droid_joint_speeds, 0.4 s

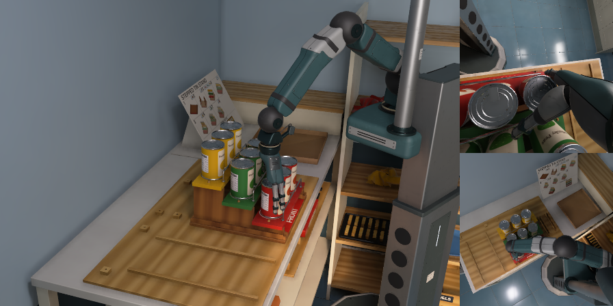R joints -79 48 91 41 -78, 185 503 159, 56 -23 -80, -74 30 -60, 96, tips 21 -11 124, 26 142 99, 4 146 109. Torso joints 805. Base. Camera -896 1641 969, 68 -61 -41, -67 -75 1

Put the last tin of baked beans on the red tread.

[-0.01, -0.19, 0.01, 0.17, 0.01, 0.00, -0.001, -0.003, -0.001, 0.000, 0.000, 0.000, 0.000, 0.000, 0.000, 0.000, 0.000, 0.000, 0.000]
